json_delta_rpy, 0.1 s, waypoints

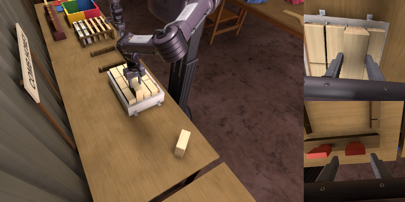R 151 -466 141, 0 0 -100, -11 -99 0, 64. L 346 71 178, 0 0 -100, 99 -11 0, 45. Base. Camera 683 703 908, -37 -51 -78, -82 58 1

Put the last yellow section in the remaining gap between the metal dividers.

{"right": {"position": {"x": 0.0, "y": -0.2, "z": -0.1}, "rotation": {"roll": 0.2, "pitch": -0.4, "yaw": -0.2}}, "left": {"position": {"x": -0.2, "y": -0.3, "z": -42.2}, "grip": 0.32}, "base": {"forward": -0.6, "left": -0.2, "turn_left": 0.0}}
